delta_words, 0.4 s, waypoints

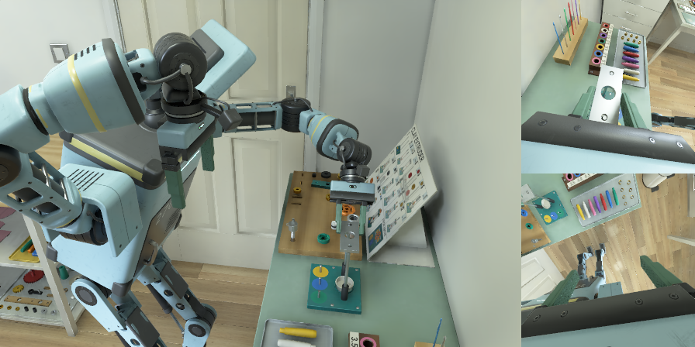R -122 395 630, 0 100 0, -30 0 -95, 110. L 210 701 874, -13 64 -75, -99 -1 17, 45. Base. Camera 904, -1 52 86, 100 2 0

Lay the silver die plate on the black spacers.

R right 0 L down 67 tipaway 0 close 10 B500500500
